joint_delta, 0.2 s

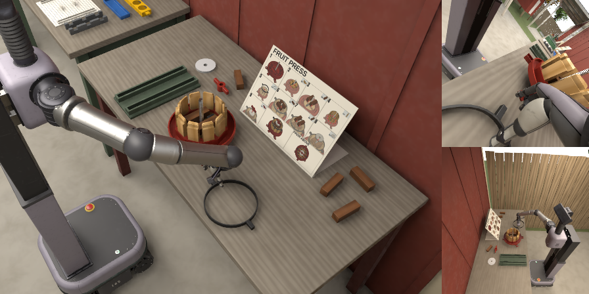R joints 91 70 54 60 -37 -74 -119, 417 -427 46, 0 -6 -100, 0 100 -6, 58, tips 12 -10 103, 13 85 105, 5 36 66, -8 34 55. Torso joints 825. Base. Camera -82 -1151 1245, 38 52 -77, 81 -59 0

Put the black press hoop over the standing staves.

R496498500497503501497495t500504501i499496500m500501496r500500500 B500500500
